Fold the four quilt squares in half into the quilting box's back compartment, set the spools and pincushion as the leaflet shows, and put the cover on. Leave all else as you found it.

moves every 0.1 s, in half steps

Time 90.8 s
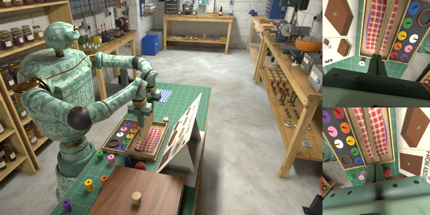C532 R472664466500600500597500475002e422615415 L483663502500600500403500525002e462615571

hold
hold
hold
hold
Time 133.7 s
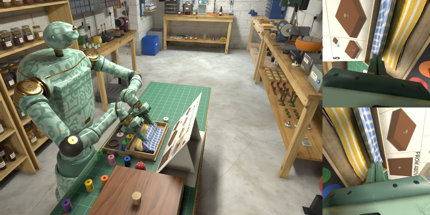C532 R475687466561577484575437481002e407647411 L484687502561577484425563519002e452645583

R484510505497500489500 L484510505497500489500
R486508504497500489500 L486508506497500489500
R486508504498500490500 L486506504498500490500
R486506504498500492500 L486506504498500492500
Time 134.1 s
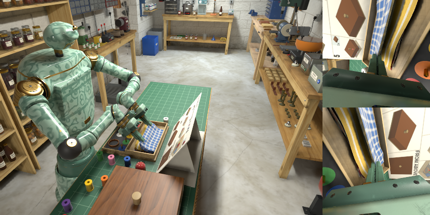C532 R472689467567572483570431482002e405650411 L481689503567572483430569518002e450648584

R487506502498500492500 L487506502498500492500
R489506503499500493500 L489506503499500493500
R490506502498500495500 L489506503498500495500
R490504502498500495500 L492504502498500495500
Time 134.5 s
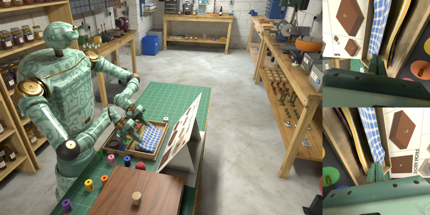C532 R470690468570569482567427483002e403652411 L479690504570569482433573517002e448651585

R492502502 L492504502
R492502502499500497500 L493502501500500496500
hold
hold
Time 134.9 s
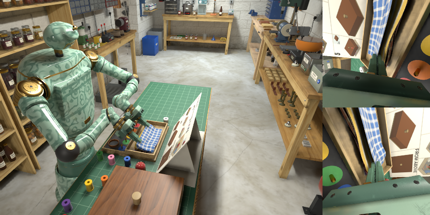C532 R469691468572567482565426483002e402653411 L478691504572567482435574517002e448652585

R500500500
hold
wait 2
R492494502 L491496504
R485490503500500500514 L484492505500500500514
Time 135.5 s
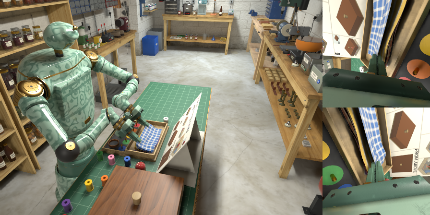C532 R468690468572567482565426483002e402653411 L477690504572567482435574517002e447652585

R487490502 L489490503
R497492501 L498490499
R500494500 L500492500
R497492501 L496492503
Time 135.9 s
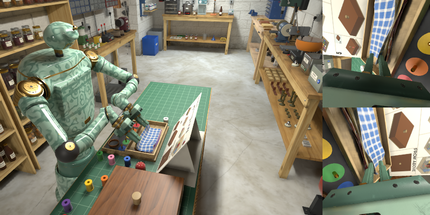C532 R467689468572567482565426484016e401653411 L476689504572567482435574517016e447652586

R492488502 L491490504
R486486504 L487486502
R485484503 L485484503
R485482503 L485482503
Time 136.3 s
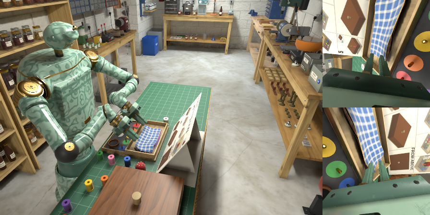C532 R464686469572567482565426483016e401654411 L473686505572567482435574517016e447652586

R483480507 L484480505
R483480507500500500503 L484480505499500502503
R487484502502500505500 L487484502501500507500
R495488502504500514500 L495490502504498514503
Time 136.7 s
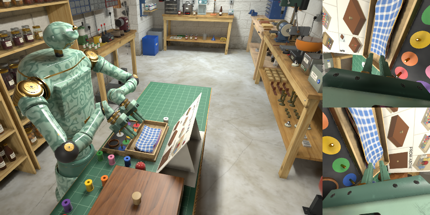C532 R461682470570569483567428483019e401654411 L471682506570569482433572517020e447653586

R497490501505500521500 L497490501506500519500
R497490501506500523503 L497488501507500524500
R497488501506500526500 L497486501508500527500
R497486501507502529500 L496486500507500529504
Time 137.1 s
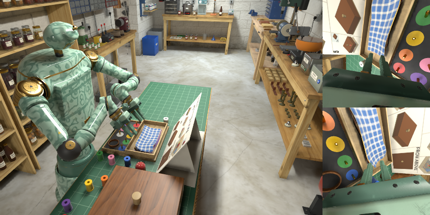C532 R461680470557581486579442480022e403652412 L470680506556581486421558521024e449650584

R497484501508502532500 L496486500509500530500
R496484503508500532504 L496484503508500532500
R495484502509500530500 L496484500508500532500
R495484502509500530500 L495484502509500530504
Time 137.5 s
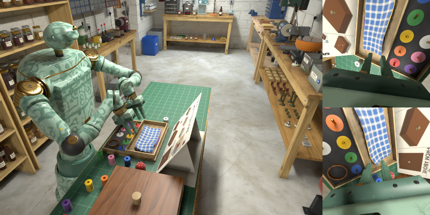C532 R460677470537592490589462477026e408646413 L470677506537593491410538523028e453644581

R495484502507500529500 L495484502508500527500
R495484502506500526504 L495484502506500526500
R496486500507500522500 L495488502506500523500
R497490501506500519500 L497490501504500518500
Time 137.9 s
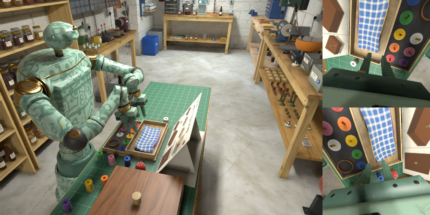C532 R460674470520598495595479476030e413640413 L469674506520598495405520524028e456638579

R497494501 L498494499503500511500
L498496499501500503503
L497498501500500500500
hold
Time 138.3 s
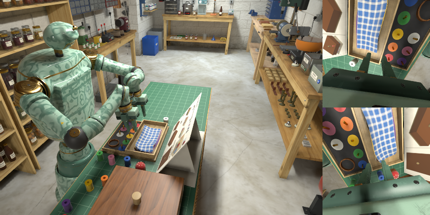C532 R460674470517598496595482475030e413638413 L469674506517599496405517525031e457636578

hold
hold
R511514492501500503495 L510514490501500503493
R525526484501500507489 L519528481502500505488
R531534480502500508500e494530515 L525534475502500508500
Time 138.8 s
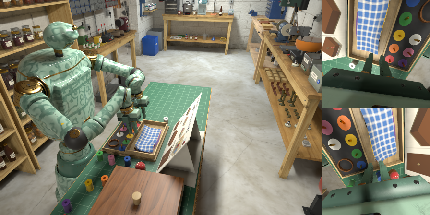C532 R462676469515599496596485475019e413640414 L471677504515599497404515525019e456638576

R531534480502500508495 L526532473502500508495
R530532482503500506500 L525532475501500507500
R527532483502500505500 L521532477502500505500
R516534491501500503500 L512532486
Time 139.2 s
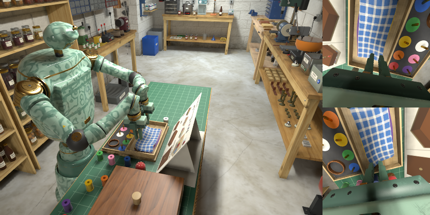C532 R468684465509600498596491475014e413645418 L476684499509600498404509525014e455642569

R504532497 L500532496
R494528503 L495530502
R490526502 L492526502
R490526502 L492526502
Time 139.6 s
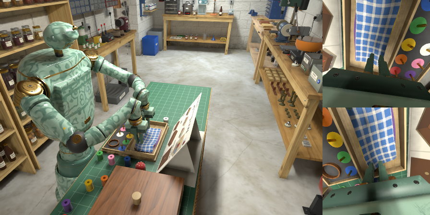C532 R468690465509600498597491475014e411649419 L476690499509600498404509525014e453646568

R492524502 L492524502e487522502
R494520503 L494520503
R495516502 L495516502
R496512500 L496514500
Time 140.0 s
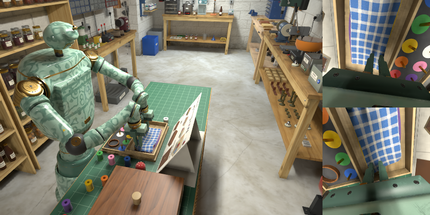C532 R467695465509600498597491475014e409651419 L474695499509600498404509525014e451649569

R498512499 L497512501
hold
hold
hold
hold
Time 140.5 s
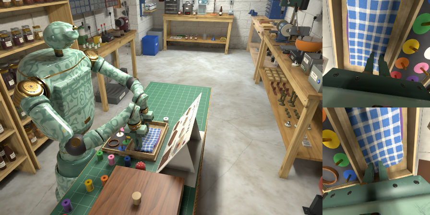C532 R467696465509600498596491475014e408652419 L474696499509600498404509525014e450650569

hold
R497486501 L497484501
R497474501 L496466500
R497462501 L496448500
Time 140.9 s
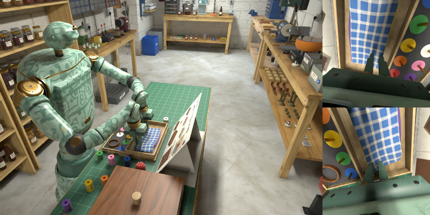C532 R467693465509600498596491475014e409651419 L474692499509600498404509525014e451648569

R497456501e512480495 L497442501
R497452501 L499444502499500502500
R497456501499500502504 L498452504498500504506
R495466497501500503500 L502462517493500505500
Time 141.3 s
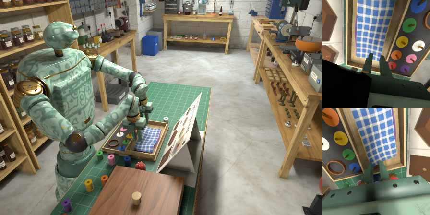C532 R466684465508600498597491475018e411646417 L474681500508600497403508525020e455641570

R490476493503500504507 L509472534488500510505
R485482478502500505500 L518478555486500513500
R481486463501500507508 L523482567486502513506e490506570
R477490449502500510500 L523486571487502511500e486510569
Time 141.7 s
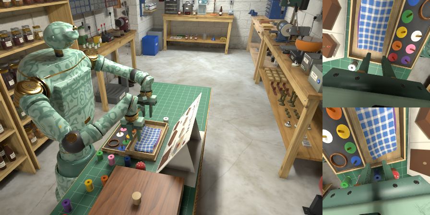C532 R463681459504600499597496475033e411642412 L477677512499599487403503525031e454641582

R475492446502500508506 L523490571487500511504
R477496449502500505500 L521490566486500509500
R480502453500500504505 L523490562486500506505
R481508456 L522490560484500505500
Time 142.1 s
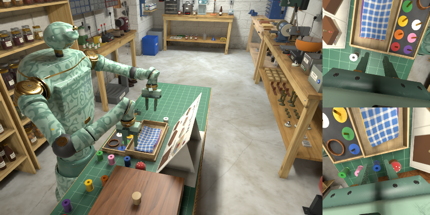C532 R459680449500600500597500475044e405641404 L482675525494597477403500525040e450642595

R481512458501500503504e468514479 L522492560484500505505
R484516462 L520492561484500505500
R487516470500500500500 L519492558484500505503
R490514476 L519494553485500503500
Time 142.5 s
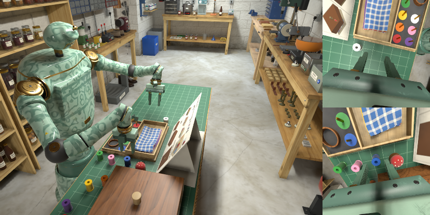C532 R456684442500600500597500475048e399643400 L486673538491593465403500525048e445642606

R492510485 L517496545487500502500e481506526
R496506491 L512498533492500502500
R497502496500500500503 L507498524495500502500
L504498514
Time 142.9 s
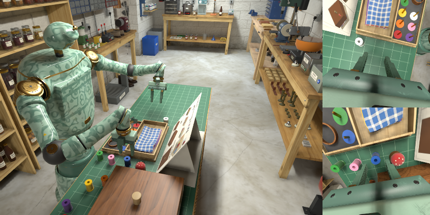C532 R455685440500600500597500475051e397644399 L489673544490591459403500525048e442643610

L500500504500500500503
L500500500500500500500
R500500500
hold
hold
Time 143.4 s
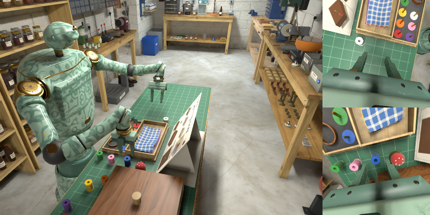C532 R455685440500600500597500475051e397644399 L489673545490591459403500525051e441643611

R497506501
R497514501
R497522501
R498526499
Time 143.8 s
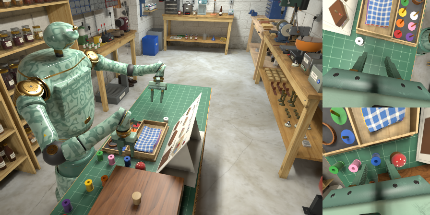C532 R455688440500600500597500475051e397646400 L489673544490591459403500525051e441643611

R498532499
R498536499
R498534499
R498528499
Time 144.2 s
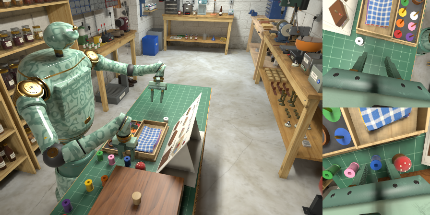C532 R455695440500600500597500475051e395650401 L489673544490591459403500525051e441643611

R499520502
R499514502
hold
R500502500
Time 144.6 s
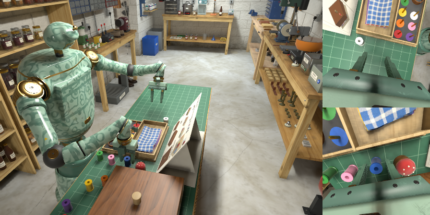C532 R455698440500600500597500475051e394652402 L489673544490591459403500525051e441643611

hold
R500498500500500500496
hold
R498500499500500500496
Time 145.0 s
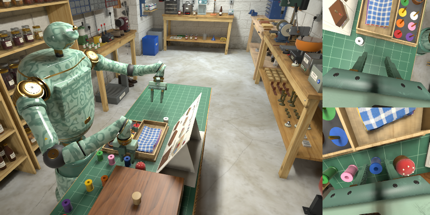C532 R455698440500600500597500475043e394652402 L489673544490591459403500525051e441643611

hold
R498500499500500500496
R499498502
R499498502500500500496
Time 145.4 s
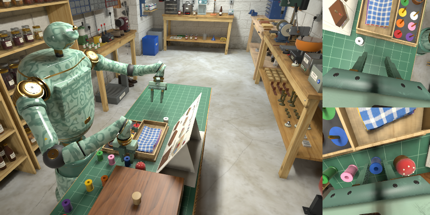C532 R455698440500600500597500475035e394652402 L489673544490591459403500525051e441643611

hold
R500500500500500500496
hold
R498498499498500499496
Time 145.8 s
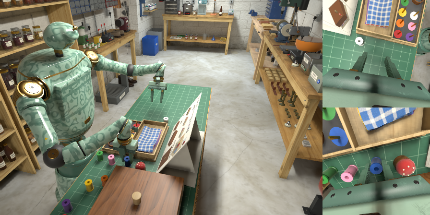C532 R455698440500600500597500475032e394652402 L489673544490591459403500525051e441643611

hold
R500500500500500500496
hold
hold
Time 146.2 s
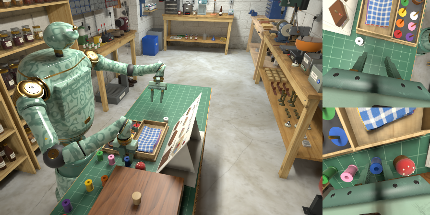C532 R455698440500600500597500475031e394652402 L489673544490591459403500525051e441643611

R499484502
R497466501
R498450499e508476489 L497498501
R499442502e513470489
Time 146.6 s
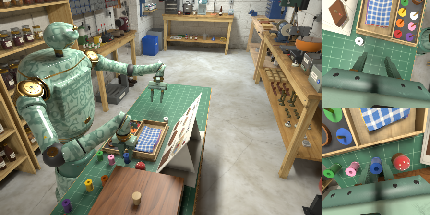C532 R455691440500600500597500475031e395649401 L489673544490591459403500525051e441643611

R494436515e517462489
R486438531
R478454549
R473474563
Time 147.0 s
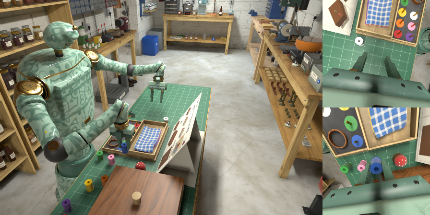C532 R452680447500600499597500475031e399641399 L489673545490591459403500525051e441643611

R470490573
R470498573
R475506564
R480514550e513518523
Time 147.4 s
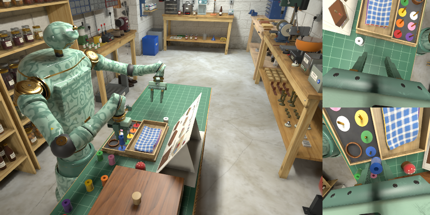C532 R446680461500600500597500475031e404640403 L489673545490591459403500525051e441643611

R485518537
R489516526
R492508514
hold
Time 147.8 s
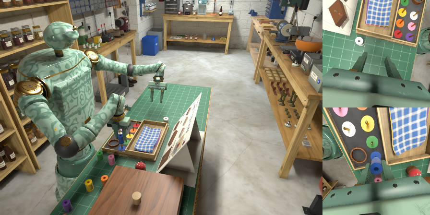C532 R444683466500600500597500475031e406643407 L489673545490591459403500525051e441643611

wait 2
R497502501
R496506503
R496510503
R499514502
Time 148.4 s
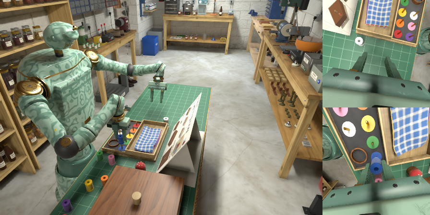C532 R444684466500600500597500475031e405644407 L489673545490591459403500525051e441643611

R500516500
R500518500
R498520499
R498522499
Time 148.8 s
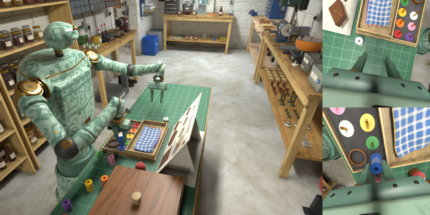C532 R444688466500600500597500475032e404647408 L489673545490591459403500525051e441643611

R498520499
R500518500
R499516502
R500514500
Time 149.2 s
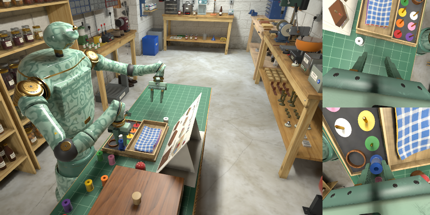C532 R444692466500600500597500475031e402650408 L489673545490591459403500525051e441643611

R500510500
R500508500
hold
hold
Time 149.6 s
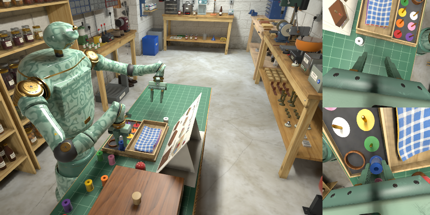C532 R444694466500600500597500475031e402651409 L489673544490591459403500525051e441643611

R497502501
R497502501500500500510
R497502501500500500508
hold
R500500500
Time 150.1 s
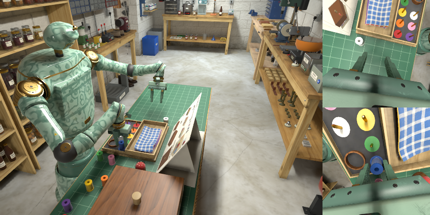C532 R443695466500600500597500475039e401651409 L489673545490591459403500525051e441643611

hold
hold
R500480500e504494500
R498462499
R493450496
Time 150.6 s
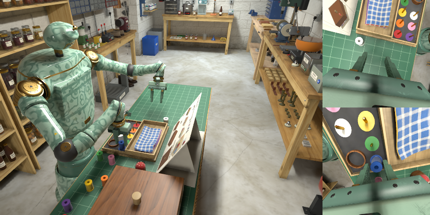C532 R444691466500600500597500475039e402650408 L489673545490591459403500525051e441643611

R481450490
R458460473
R434476458500500500511
R423490452
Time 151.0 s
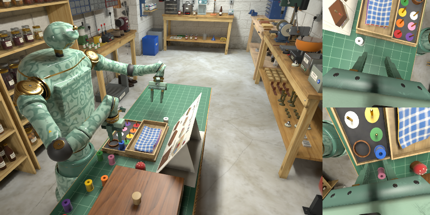C532 R436683461501600500597499475044e399642400 L489673545490591459403500525051e441643611

R422498451e433496448
R434506458e436504459
R445514466
R461518475
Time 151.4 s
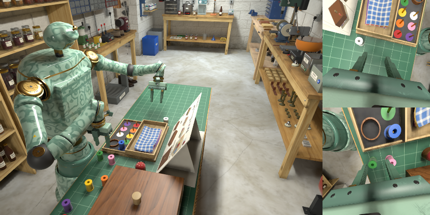C532 R422683452501600500597499475050e386643391 L489673544490591459403500525051e441643611

R471518482
R485512490
hold
L500500500
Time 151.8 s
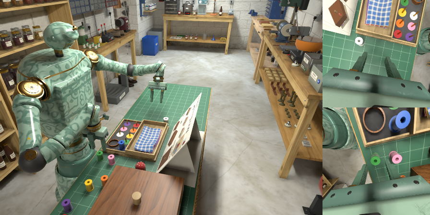C532 R419686449500600500597500475050e381643389 L489673545490591459403500525051e441643611

hold
R497500501
R496508500
R496518498
R496528498
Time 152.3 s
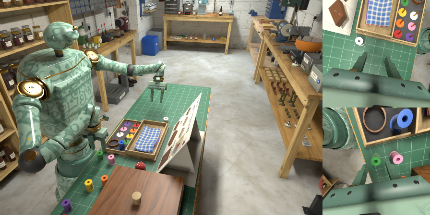C532 R418688449500600500597500475050e380645389 L489673544490591459403500525051e441643611

R496534498
R498536499
R500534500
R500528500
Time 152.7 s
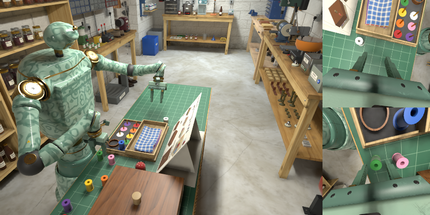C532 R418695449500600500597500475050e377649390 L489673544490591459403500525051e441643611

R497520501
hold
R500502500
hold
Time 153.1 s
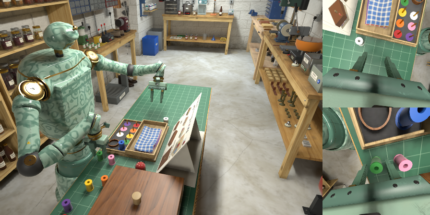C532 R418698449500600500597500475050e376651391 L489673544490591459403500525051e441643611

R500500500500500500496
hold
R499498502500500500496
R500498500
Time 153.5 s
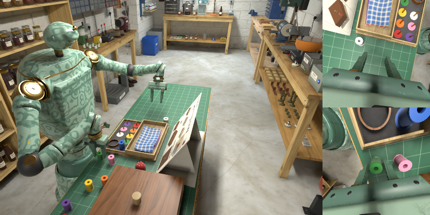C532 R418698449500600500597500475042e376651391 L489673544490591459403500525051e441643611

R500500500500500500496
R498500499
R497500501500500500496
hold
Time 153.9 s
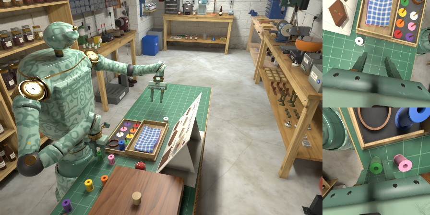C532 R418698449500600500597500475034e376651391 L489673544490591459403500525051e441643611

R500498500500500500496
hold
R500498500500500500496
Re495506504
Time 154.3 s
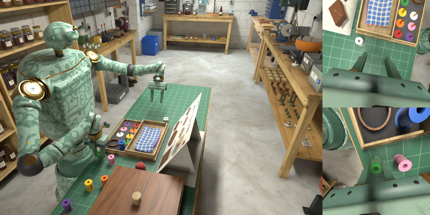C532 R418698449500600500597500475031e376650391 L489673544490591459403500525051e441643611

R500500500500500500496
hold
hold
hold
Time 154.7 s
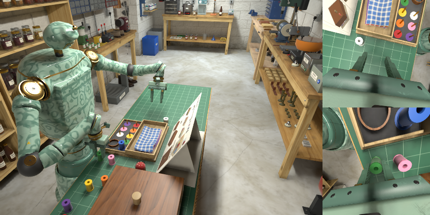C532 R418698449500600500597500475031e375651391 L489673544490591459403500525051e441643611

R497484501
R497466501
R498452499
R501446503500500500505
